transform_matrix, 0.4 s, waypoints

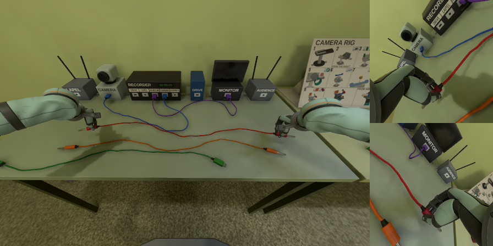R 529 -389 61, -3 -14 -99, 98 -21 0, 10, tips 13 28 104, 17 51 105, 3 51 105. L 568 399 63, -5 13 -99, -94 -34 0, 10, tips 13 -26 104, 18 -49 105, 3 -49 105. Base. Head 0 32. Camera 193 0 447, 72 0 -70, 0 -100 0
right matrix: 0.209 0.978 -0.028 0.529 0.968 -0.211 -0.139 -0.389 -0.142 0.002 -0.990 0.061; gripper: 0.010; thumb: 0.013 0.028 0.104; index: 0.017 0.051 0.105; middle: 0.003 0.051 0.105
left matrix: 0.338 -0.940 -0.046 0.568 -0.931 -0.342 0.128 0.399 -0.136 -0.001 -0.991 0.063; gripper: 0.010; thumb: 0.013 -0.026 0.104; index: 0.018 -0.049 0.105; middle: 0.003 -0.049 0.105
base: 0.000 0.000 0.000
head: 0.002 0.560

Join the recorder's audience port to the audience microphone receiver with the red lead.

right matrix: -0.057 0.998 0.007 0.533 0.989 0.057 -0.136 -0.370 -0.136 -0.001 -0.991 0.077; gripper: 0.000; thumb: 0.015 0.046 0.097; index: 0.018 0.040 0.101; middle: 0.003 0.044 0.102
left matrix: 0.055 -0.998 -0.007 0.566 -0.989 -0.055 0.136 0.379 -0.136 -0.001 -0.991 0.078; gripper: 0.000; thumb: 0.015 -0.045 0.097; index: 0.017 -0.035 0.100; middle: 0.004 -0.043 0.102
